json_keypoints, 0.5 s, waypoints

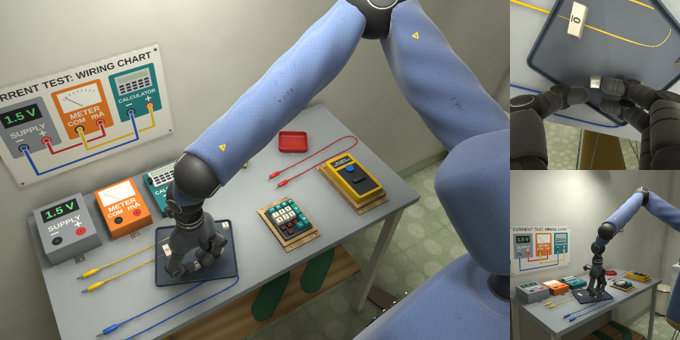R 485 325 29, 1 0 -100, 33 -94 0, 14, tips 0 -19 159, 15 17 161, -15 17 160. Camera -62 420 954, 62 -28 -74, -40 -92 1
{"arm": {"points": [484.4, 324.5, 149.0, 479.4, 341.0, 29.1, 490.7, 309.0, 29.0], "thumb": [0.0, -19.2, 158.6], "index": [15.2, 17.3, 160.6], "middle": [-15.2, 17.2, 159.9]}}

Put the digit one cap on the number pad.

{"arm": {"points": [484.3, 324.3, 135.0, 479.5, 341.0, 15.1, 490.6, 308.8, 15.0], "thumb": [0.0, -18.9, 159.0], "index": [15.2, 17.2, 160.6], "middle": [-15.2, 16.5, 159.5]}}
